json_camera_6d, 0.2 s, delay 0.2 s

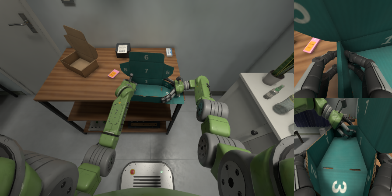R 94 -55 805, -96 15 24, 0 -84 55, 126, tips 18 -88 136, 18 82 140, -18 76 145, -18 -85 139. L -120 -100 842, -3 -30 95, 94 32 13, 4, tips 19 8 144, 18 -11 147, -18 -1 144, -18 19 145. Base. Head 0 56. Camera 1477, 0 -56 -83
{"right": {"position": [0.094, -0.055, 0.805], "rotation": [-0.280, -0.529, -0.801, 0.004, -0.835, 0.550], "gripper": 0.126, "thumb": [0.018, -0.088, 0.136], "index": [0.018, 0.082, 0.140], "middle": [-0.018, 0.076, 0.145], "ring": [-0.018, -0.085, 0.139]}, "left": {"position": [-0.120, -0.100, 0.842], "rotation": [0.342, -0.899, -0.275, 0.939, 0.318, 0.130], "gripper": 0.004, "thumb": [0.019, 0.008, 0.144], "index": [0.018, -0.011, 0.147], "middle": [-0.018, -0.001, 0.144], "ring": [-0.018, 0.019, 0.145]}, "base": [0.000, 0.000, 0.000], "head": [0.002, 0.980]}

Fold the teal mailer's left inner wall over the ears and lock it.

{"right": {"position": [0.092, -0.057, 0.808], "rotation": [-0.277, -0.540, -0.795, 0.003, -0.828, 0.561], "gripper": 0.126, "thumb": [0.018, -0.087, 0.137], "index": [0.018, 0.082, 0.140], "middle": [-0.018, 0.066, 0.149], "ring": [-0.018, -0.077, 0.143]}, "left": {"position": [-0.121, -0.089, 0.850], "rotation": [0.364, -0.895, -0.256, 0.931, 0.339, 0.139], "gripper": 0.000, "thumb": [0.018, -0.009, 0.134], "index": [0.018, 0.023, 0.125], "middle": [-0.018, 0.025, 0.125], "ring": [-0.018, -0.016, 0.129]}, "base": [0.000, 0.000, 0.000], "head": [0.003, 0.980]}
